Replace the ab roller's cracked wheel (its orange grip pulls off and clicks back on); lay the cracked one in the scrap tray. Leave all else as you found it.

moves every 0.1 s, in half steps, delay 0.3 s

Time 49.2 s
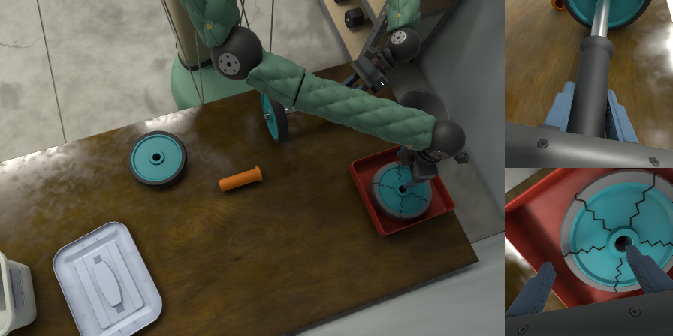C572 R613745328501600499506499400084e496680378 L571743382430556455470534589033e615693532

R456462498500500487500e446520485
R429456498501500482500e409536486
R409458498502500476500e387546492
R396468498504498475500e376548501
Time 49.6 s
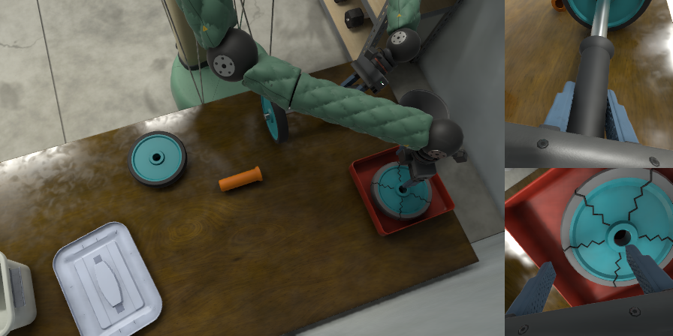C572 R611742328503600500506499400084e493681378 L571743382430556455470534589033e615693532

R393474498504498475500e376542505
R392478496502500476500e377536512
R390480497502500473500e375532516
R393480498502500473500e380526520
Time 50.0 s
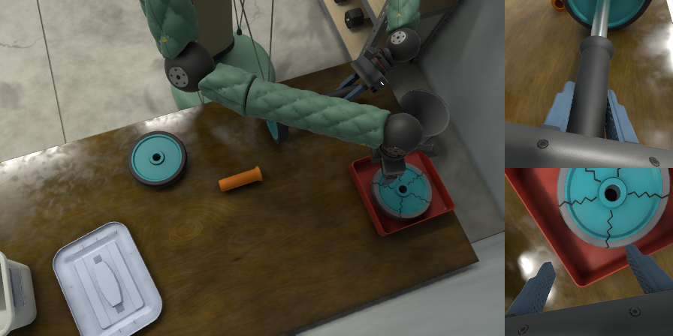C572 R592735328520598501507499400084e468691376 L571743382430556455470534589033e615693532

R392480496502500476500e382520523
R390480497502500476500e385514526
R389480498502500476500e383508530
R391484502503500478500e387504532
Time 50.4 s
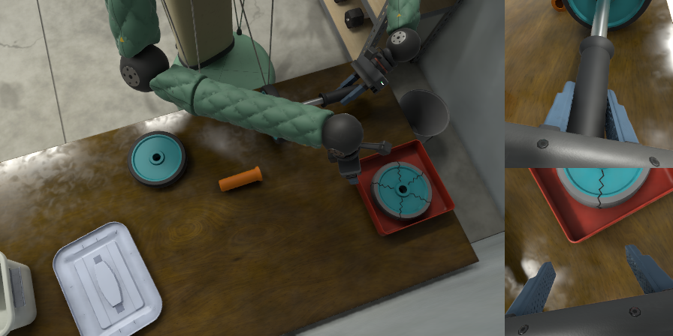C572 R570731327537593501506499400084e440698380 L571743382430556455470534589033e615693532

R391486504503500480500
R388492507502500486500
R387494510500500490500
R388498514500500493500
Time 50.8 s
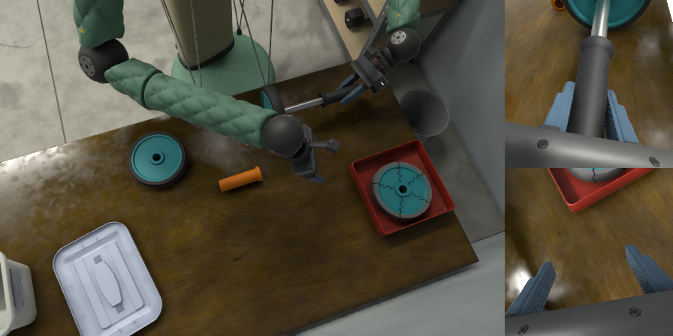C572 R547727327552585503506499400084e414701387 L571743382430556455470534589033e615693532

R390504520
R390508523501500502500e405470526
R389512526502498506500
R386516528500498510500
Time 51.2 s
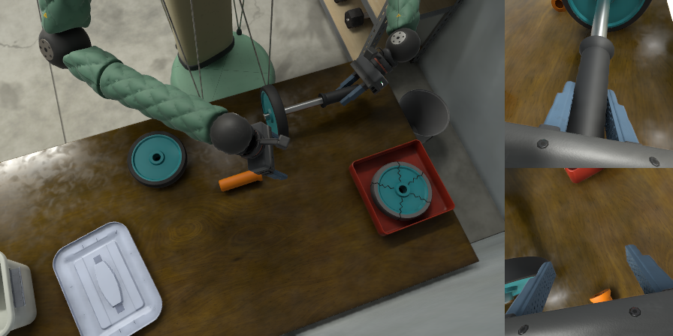C572 R524726329558581502506499400084e390698395 L571743382430556455470534589033e615693532

R388520531500500513500
R388520534498500514500
R391520534499500516500
R391522534499500516500
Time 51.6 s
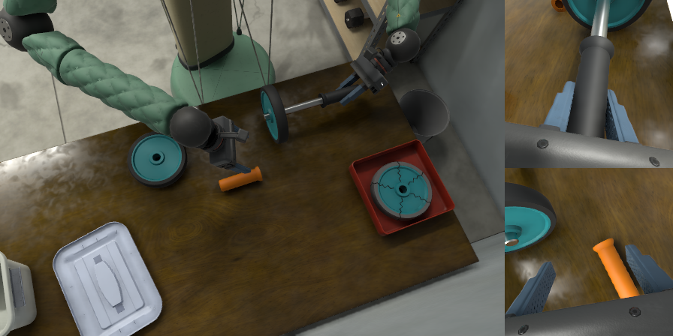C572 R501729334554584503506499400084e369691402 L571743382430556455470534589033e615693532

R390520533499500516500
R391520534499500516500e426440525
R391520534499500516500
R391522534499500516500
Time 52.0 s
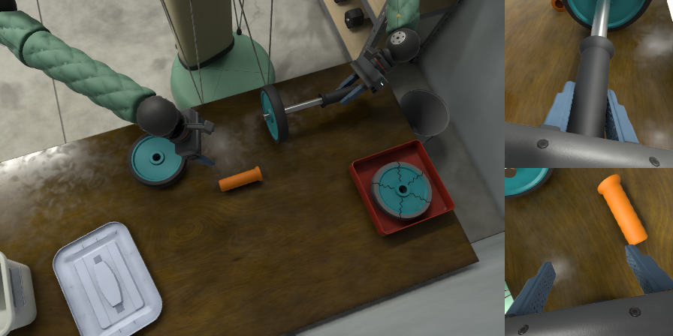C572 R478734341545589502506499400084e351681410 L571743382430556455470534589033e615693532

R392522533498500514500
R409524528500500513500
R428528524500500510500
R452532516499500508500
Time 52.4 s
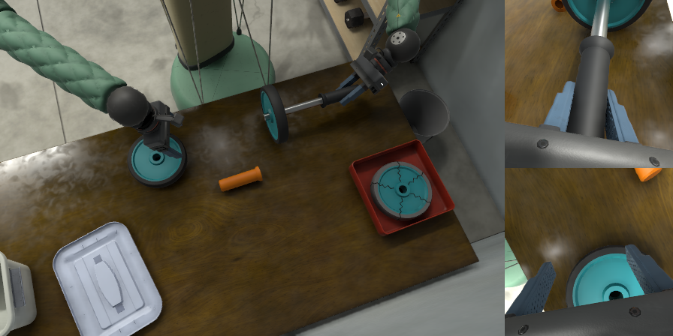C572 R455739347535593502506499400084e335668417 L571743382430556455470534589033e615693531

R470534510500500507500
R482536506499500506500e505506496
R486534505499500506500
R492520506
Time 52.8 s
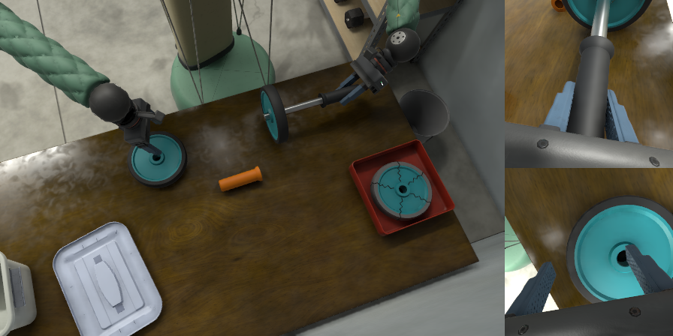C572 R442745351530595501506499400084e327660423 L571743382430556455470534589033e615693531

R498504504
hold
hold
hold
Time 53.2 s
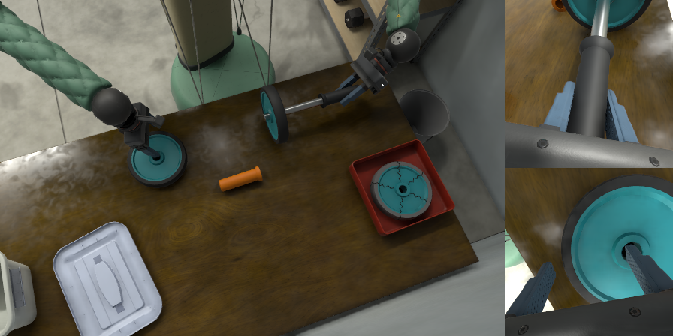C572 R439752352526596501506500400084e328661424 L571743382430556455470534589033e615693531

hold
L502498503
R502496503
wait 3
R502498499
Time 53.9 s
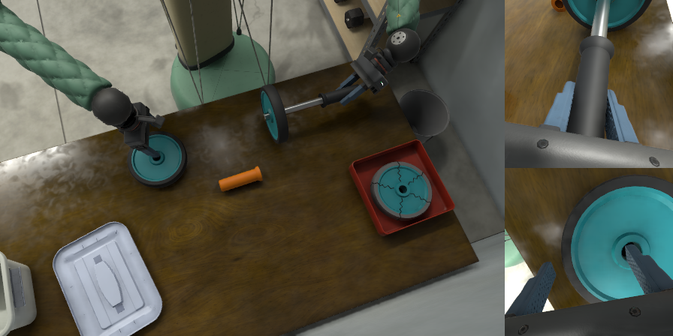C572 R439752352526596501506500400084e328661424 L571743382430556455470534589033e615693532

R501498494501500502500
R499500496
R499502498
R497502502
R495500504500500503500
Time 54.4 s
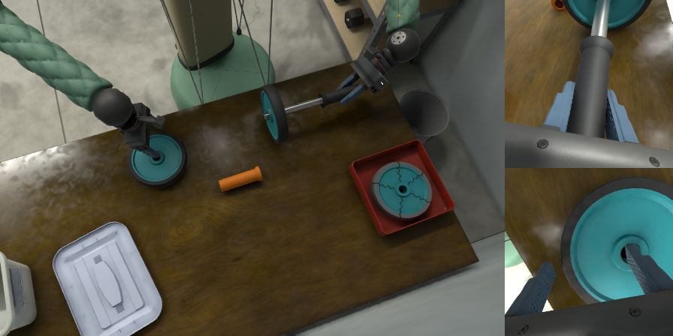C572 R439752351526596502506500400084e328662423 L571743382430556455470534589033e615693532

R495502504500500513500
R498504504498500524500
R501506502496500535500
R501506502496500538500
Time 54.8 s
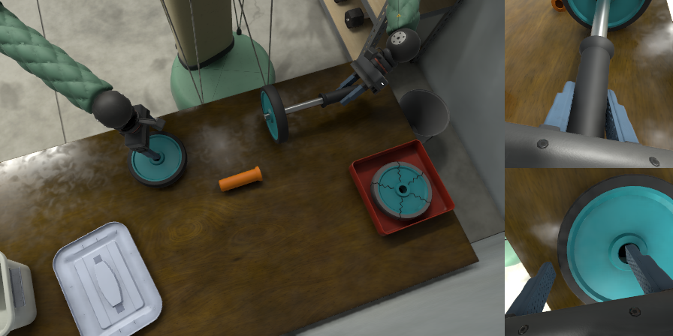C572 R439752351525597502506500400084e328662422 L571743382430556455470534589033e615693532

R501504502498500524500
R500502503499500508492
R498498501
hold
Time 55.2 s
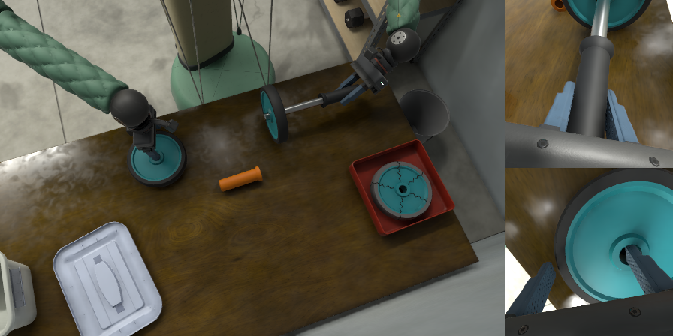C572 R439754351504600500506500400084e334666416 L571743382430556455470534589033e615693531

R500494500
hold
hold
R501496502500500500500
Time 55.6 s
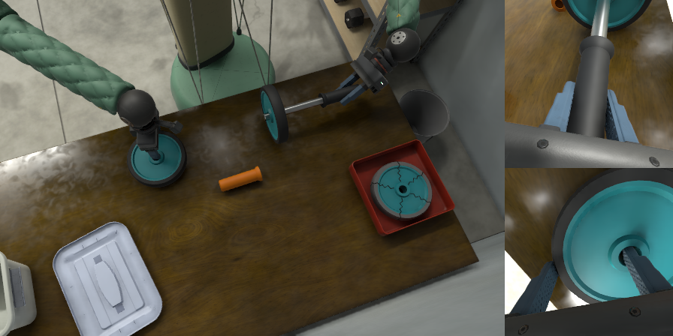C572 R438755351500600500506500400078e335667415 L571743382430556455470534589033e615693532

hold
hold
hold
R501470502502500496500
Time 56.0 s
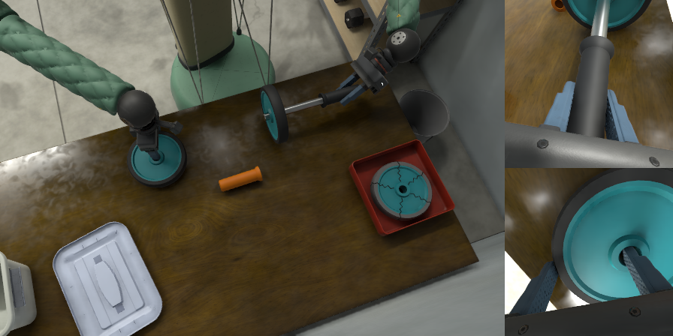C572 R439755351500600500506500400078e335667415 L571743382430556455470534589033e615693532

R505448504505502494500e490480487
R522440509510506487500e494486489
R539450516516510481500
R557458520521512474500
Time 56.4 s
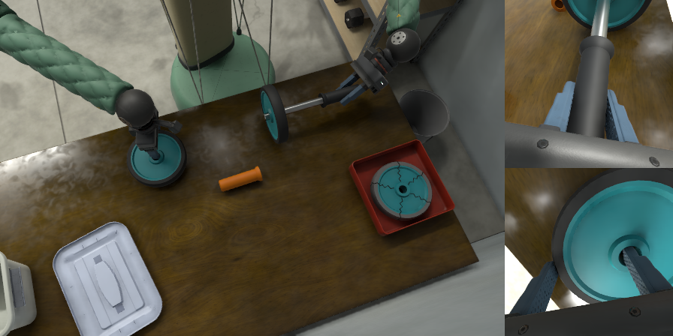C572 R439751351502600501506501400078e334666415 L571743382430556455470534589033e615693532

R564466522521512472500
R566470521523512470500
R566470521524514469500
R563472520523514470500
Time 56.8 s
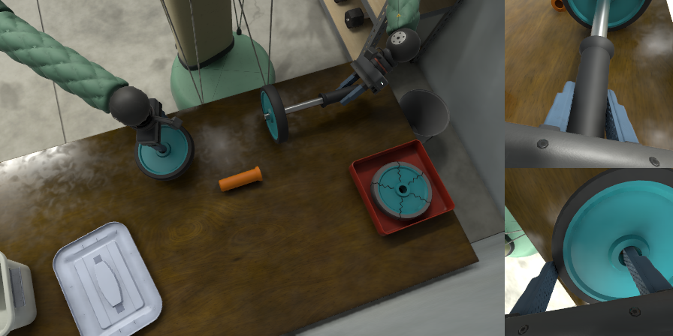C572 R448743354517598513500513401078e334666415 L571743382430556455470534589033e615693532

R563472520523514470500
R563470520522512469500
R560470517522512469500
R560470517523514470500
